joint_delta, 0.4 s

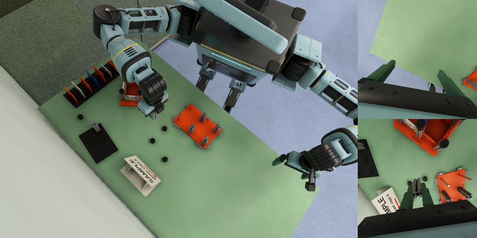R joints 139 44 -102 112 -75 88 -4, 465 -198 162, 0 0 -100, -93 36 -1, 20. L joints 130 73 -91 113 97 -98 41, 439 385 152, 0 0 -100, 0 -100 0, 110. Torso joints 397. Base. Camera 815 1 1028, -39 -10 -91, -42 90 8

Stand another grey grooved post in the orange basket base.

R507422516600518460639480 L498500499500499502500500 T501
